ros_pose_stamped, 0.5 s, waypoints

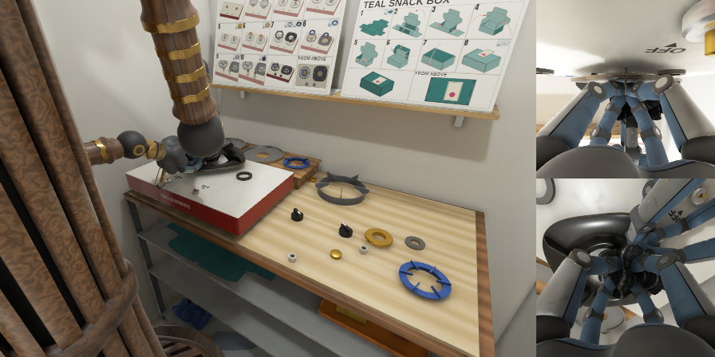R 572 -100 980, -4 3 -100, 45 89 1, 18, tips 0 -20 175, 18 2 175, -6 18 175, -22 -4 176. L 525 -86 943, 79 -33 -52, -7 79 -61, 1, tips 0 11 174, 9 -1 179, -1 -9 178, -9 2 179. Base. Camera -374 -472 1362, 88 11 -47, 12 -99 -1
right_pose: {position: {x: 0.5716, y: -0.1003, z: 0.9800}, orientation: {x: -0.233, y: -0.972, z: -0.012, w: 0.024}}
right_gripper: {position: 0.0182}
right_thumb: {thumb_x: 0.0000, thumb_y: -0.0201, thumb_z: 0.1754}
right_index: {index_x: 0.0183, index_y: 0.0021, index_z: 0.1750}
right_middle: {middle_x: -0.0056, middle_y: 0.0177, middle_z: 0.1755}
right_ring: {ring_x: -0.0218, ring_y: -0.0040, ring_z: 0.1759}
left_pose: {position: {x: 0.5247, y: -0.0861, z: 0.9434}, orientation: {x: -0.171, y: 0.854, z: -0.275, w: 0.407}}
left_gripper: {position: 0.0013}
left_thumb: {thumb_x: 0.0000, thumb_y: 0.0115, thumb_z: 0.1735}
left_index: {index_x: 0.0092, index_y: -0.0008, index_z: 0.1785}
left_middle: {middle_x: -0.0011, middle_y: -0.0094, middle_z: 0.1781}
left_ring: {ring_x: -0.0093, ring_y: 0.0018, ring_z: 0.1786}
base: {forward: 0.0000, left: 0.0000, turn_left: 0.000}

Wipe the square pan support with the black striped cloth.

right_pose: {position: {x: 0.5674, y: -0.1040, z: 0.9719}, orientation: {x: -0.229, y: -0.973, z: -0.004, w: 0.029}}
right_gripper: {position: 0.0035}
right_thumb: {thumb_x: 0.0000, thumb_y: 0.0113, thumb_z: 0.1518}
right_index: {index_x: -0.0247, index_y: 0.0004, index_z: 0.1371}
right_middle: {middle_x: 0.0000, middle_y: -0.0269, middle_z: 0.1353}
right_ring: {ring_x: 0.0253, ring_y: -0.0001, ring_z: 0.1364}
left_pose: {position: {x: 0.5241, y: -0.0838, z: 0.9395}, orientation: {x: -0.173, y: 0.856, z: -0.271, w: 0.404}}
left_gripper: {position: 0.0000}
left_thumb: {thumb_x: 0.0000, thumb_y: -0.0155, thumb_z: 0.1516}
left_index: {index_x: -0.0418, index_y: -0.0004, index_z: 0.1265}
left_middle: {middle_x: 0.0003, middle_y: 0.0399, middle_z: 0.1275}
left_ring: {ring_x: 0.0415, ring_y: 0.0003, ring_z: 0.1267}
